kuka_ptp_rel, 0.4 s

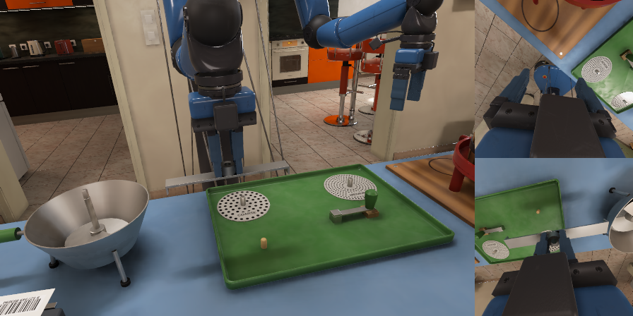R joints 28 9 102 0 -111 4, 436 -404 173, 1 0 -100, -52 -85 -1, 23. L joints -14 18 92 0 -109 14, 523 106 181, 0 0 -100, 0 -100 0, 94. Torso joints 805. Base. Camera 776 -680 393, -68 60 -43, 68 73 -7

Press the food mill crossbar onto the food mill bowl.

R: PTP_REL {A1 13.60, A2 -0.20, A3 3.19, A4 0.02, A5 -2.99, A6 -13.59}
R: GRIP(0.0)
